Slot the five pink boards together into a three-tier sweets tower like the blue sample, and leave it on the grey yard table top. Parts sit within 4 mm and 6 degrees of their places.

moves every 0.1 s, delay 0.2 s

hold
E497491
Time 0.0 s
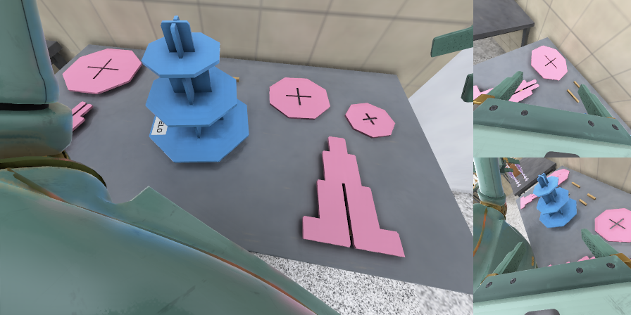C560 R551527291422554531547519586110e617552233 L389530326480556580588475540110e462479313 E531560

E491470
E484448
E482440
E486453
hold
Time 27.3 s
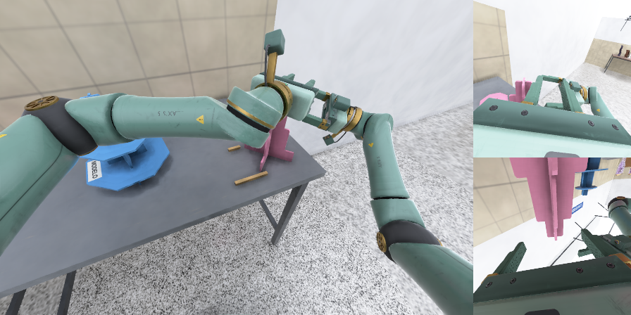C545 R542557364406484531466518408109e588591280 L537539348561510578578507438036e431539306 E500546

R496460505509492473500 L503496484487516508500
R492469504508491473500 L497501487487512507500
R488478504508490473500 L494504490488509507500
R485488503507489475500 L492505494489507506500
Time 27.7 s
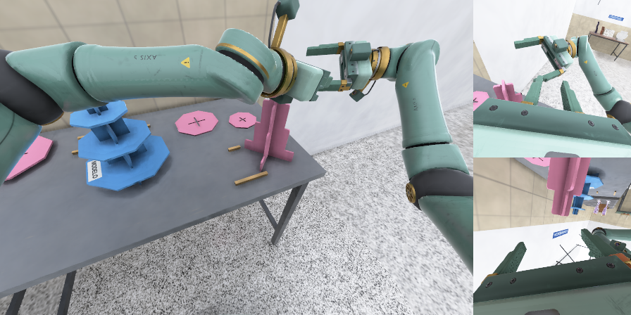C545 R543536368405522520491542410109e593558296 L542536341578531555557501418036e427520303 E500546

R485496502507490477500 L491506497490505505500
R488502501506492481500 L492507499492503503500
R492503501504494487500 L494507500494501502500
R496503500502497493500 L496505500
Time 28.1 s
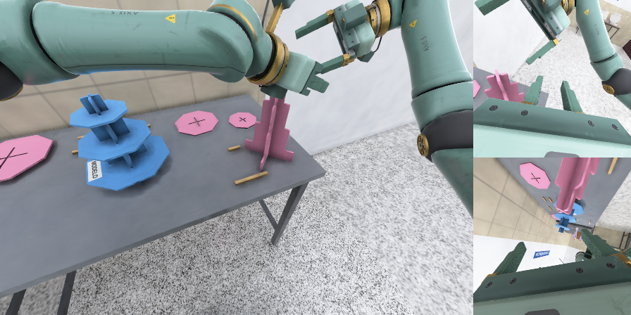C545 R538532369414550510518549415109e586542301 L539538339579543543550493414036e425514300 E500546

R498501500 L498502500499500501500
L500500499
hold
hold
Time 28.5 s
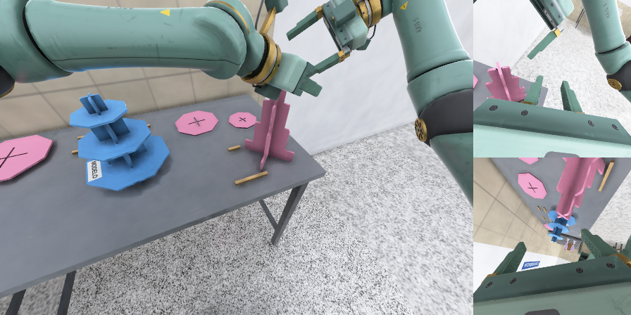C545 R536534370420560508529549418109e582536302 L537540339579547540549490414036e424514300 E500546

hold
hold
R499500500
hold
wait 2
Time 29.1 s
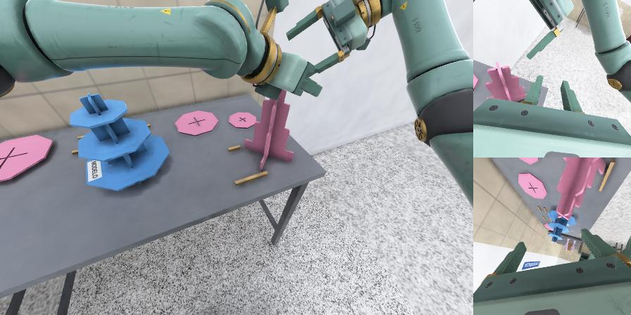C545 R535534370420560508529549418109e582536303 L537540339579547540550490414036e424513300 E500546

hold
B500505502
B501512505
B502521508
B503529512
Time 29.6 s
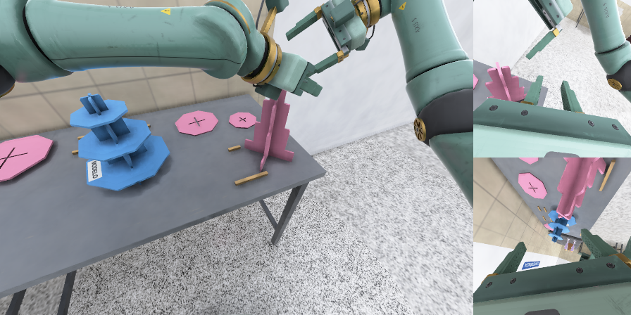C545 R535534370420560508529549418109e580536303 L537540339579547540550490414036e422513300 E500546

B504536515
B505544518
B505551520
B505557523
